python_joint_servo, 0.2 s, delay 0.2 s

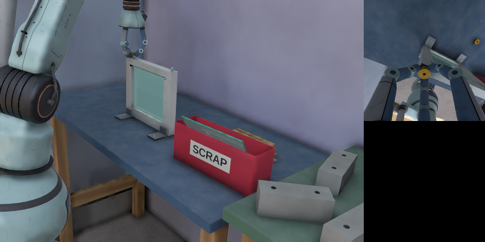R joints -50 18 80 -9 74 131, 346 383 238, 0 0 -100, 19 -98 0, 20, tips 0 -18 146, 16 9 146, -16 9 146. Torso joints 146. Base. Camera -85 -907 512, 42 83 -36, 90 -43 5
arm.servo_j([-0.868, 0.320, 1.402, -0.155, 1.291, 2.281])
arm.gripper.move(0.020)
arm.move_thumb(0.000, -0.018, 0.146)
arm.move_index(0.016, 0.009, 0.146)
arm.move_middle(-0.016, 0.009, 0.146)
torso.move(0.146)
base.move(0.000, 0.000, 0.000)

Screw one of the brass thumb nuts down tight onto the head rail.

arm.servo_j([-0.868, 0.319, 1.405, -0.157, 1.287, 2.914])
arm.gripper.move(0.006)
arm.move_thumb(0.000, -0.008, 0.142)
arm.move_index(0.005, 0.004, 0.140)
arm.move_middle(-0.004, 0.000, 0.140)
